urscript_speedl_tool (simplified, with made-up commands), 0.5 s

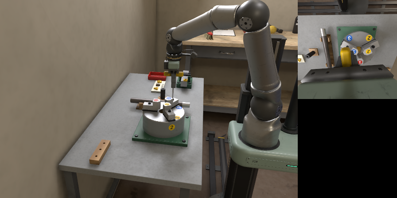R 115 461 1107, 2 100 0, -12 0 -99, 17. Base. Camera 677, 0 44 90, 100 0 0

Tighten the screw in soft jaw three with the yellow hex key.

speedl(in_tool([-0.002, 0.004, 0.001, -0.04, 0.00, 2.22]), a=5)
rq_move(255)
set_base([0.000, 0.000, 0.000])
